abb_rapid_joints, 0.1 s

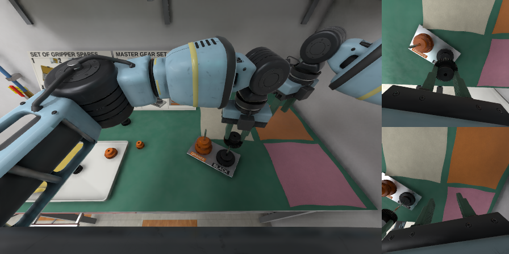R joints 118 51 -80 91 91 -101 20, 544 -318 1003, 0 0 -100, 35 -94 0, 53. L joints 124 -10 -89 74 97 -92 75, 439 -140 987, -1 0 -100, -17 -98 0, 37. Torso joints 408. Base. Head 0 49. Camera 191 0 1311, 66 0 -75, 0 -100 0
T_ROB_R: MoveAbsJ [117.9,50.9,-79.9,91.4,91.1,-101.2,20.5], vmax, fine, tool0;
T_ROB_R: g_MoveTo 52.5;
T_ROB_L: MoveAbsJ [123.9,-10.2,-88.9,74.3,97.5,-91.7,74.7], vmax, fine, tool0;
T_ROB_L: g_MoveTo 36.9;
Set_torso [408.0];
Set_base [0.0,0.0,0.0];
Set_head [0.1,48.6];

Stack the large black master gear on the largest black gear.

T_ROB_L: MoveAbsJ [123.4,-10.2,-89.2,74.4,97.1,-91.3,74.8], vmax, fine, tool0;
T_ROB_L: g_MoveTo 0.0;
Set_base [0.0,0.1,0.0];
Set_head [0.0,48.6];
